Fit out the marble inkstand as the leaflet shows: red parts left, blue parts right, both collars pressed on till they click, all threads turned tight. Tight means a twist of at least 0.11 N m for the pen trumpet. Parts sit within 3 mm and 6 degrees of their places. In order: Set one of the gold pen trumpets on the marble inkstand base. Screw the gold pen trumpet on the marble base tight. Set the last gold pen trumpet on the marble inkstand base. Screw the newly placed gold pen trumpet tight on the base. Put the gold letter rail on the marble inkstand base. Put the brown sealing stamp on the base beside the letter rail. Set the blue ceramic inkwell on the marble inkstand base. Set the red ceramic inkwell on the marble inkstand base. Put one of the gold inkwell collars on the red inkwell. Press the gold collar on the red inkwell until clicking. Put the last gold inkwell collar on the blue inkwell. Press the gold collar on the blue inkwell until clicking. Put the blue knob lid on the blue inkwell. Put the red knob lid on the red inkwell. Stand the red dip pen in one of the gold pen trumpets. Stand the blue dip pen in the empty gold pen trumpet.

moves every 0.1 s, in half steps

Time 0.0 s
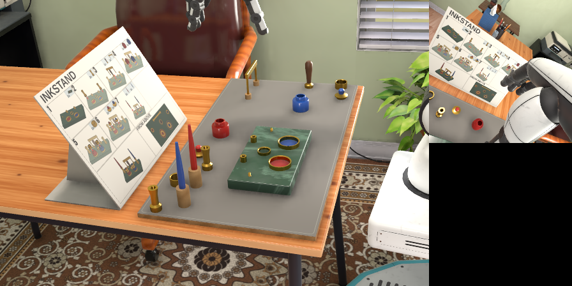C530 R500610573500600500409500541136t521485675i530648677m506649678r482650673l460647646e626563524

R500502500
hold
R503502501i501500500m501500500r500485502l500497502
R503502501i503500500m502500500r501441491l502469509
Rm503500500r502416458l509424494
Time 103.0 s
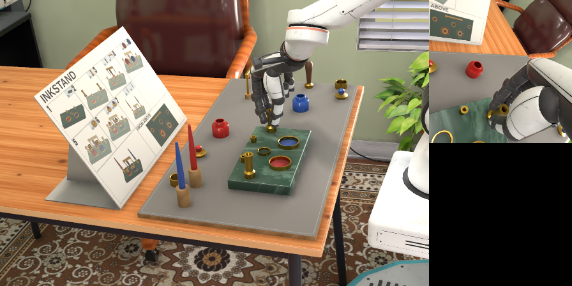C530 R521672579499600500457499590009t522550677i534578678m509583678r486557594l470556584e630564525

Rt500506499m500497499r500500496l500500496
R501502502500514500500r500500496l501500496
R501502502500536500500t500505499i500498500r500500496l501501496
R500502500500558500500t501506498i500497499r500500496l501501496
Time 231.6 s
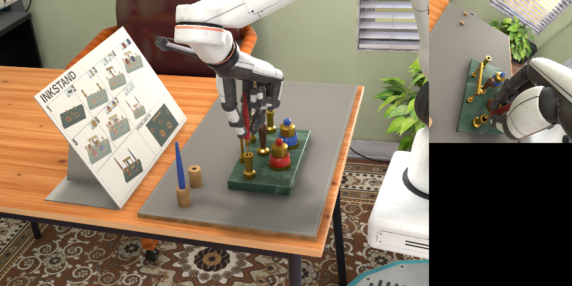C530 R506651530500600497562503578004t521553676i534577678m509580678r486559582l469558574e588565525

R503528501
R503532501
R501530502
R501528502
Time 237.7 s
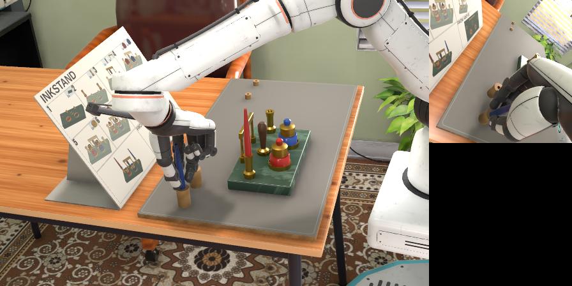C530 R470671517500600499540501591008t521550677i534579678m509580678r486557594l470556585e557582514

Rt500504500i500494500m500494500
Rt500502499i499498499m499498499
Rt501506498i499497499m499498498r500501496l500500497
R503500501i499498498r500500496l501500496
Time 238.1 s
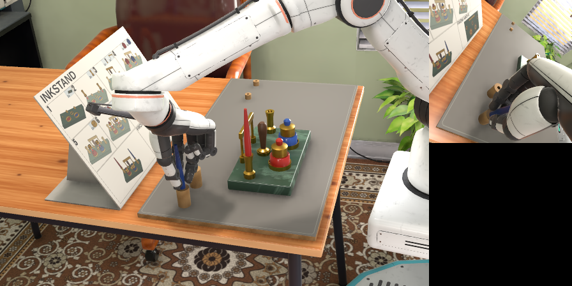C530 R470671517500600499540501591005t521551677i534577678m509578678r486557593l470556584e557582514

R503488501t501507499i499496499m500496499r500500496
R503470501t500505499m500497499r500500496l501501496
R503440501r500500496
R506414506r500501496l500501497
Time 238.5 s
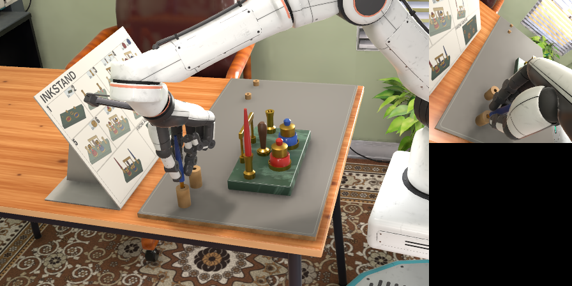C530 R470664517500600499540501592004t521552677i534576679m509578678r486557587l470557579e559581515

R520408523l500501498
R537420541t501506498m500497498r499502498
R552436560t501507498m500496498r499502498l500501498
R561454569r499501497
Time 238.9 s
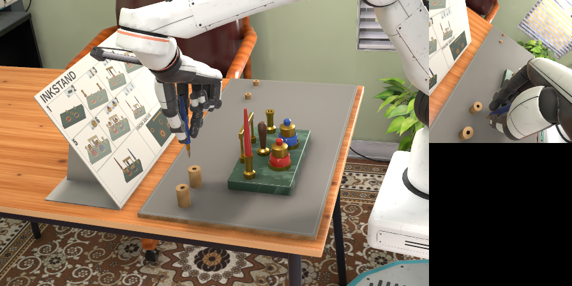C530 R477646525499600499540501592004t521552676i534576679m509578678r486559584l470558577e568574519

R568468577r500501497l500500498
R569478578
R571484582
R573488583
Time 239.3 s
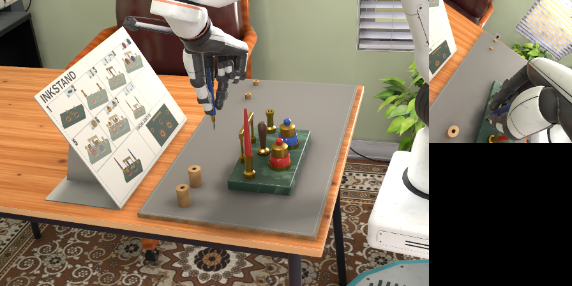C530 R491640542499600498540502592004t521552676i534576679m509578678r486560582l469558575e584566526

R573494583
R573498581
R571500582
R572504584
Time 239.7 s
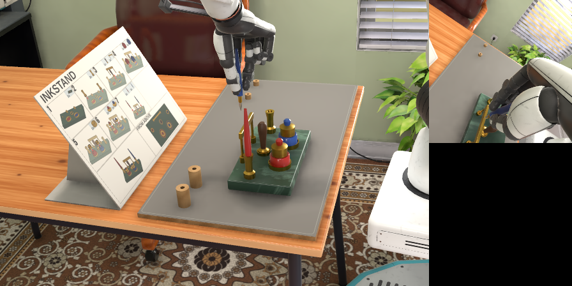C530 R506639560499600498540502592004t521552676i534576679m509578678r486560582l469558575e600563530

R570512580
R568522577
R555536561
R538546540
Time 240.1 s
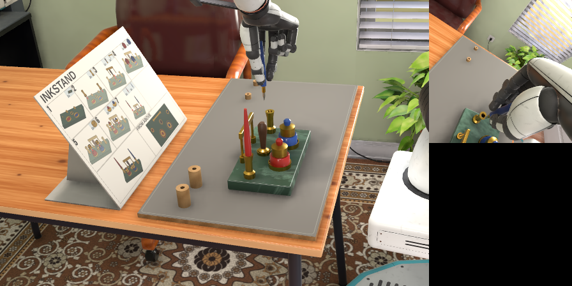C530 R519643576499600498540502592004t521552676i534576679m509578678r486560582l469558575e611562531

R519542522
R509532509
R503516501
Rt501505499m500497499
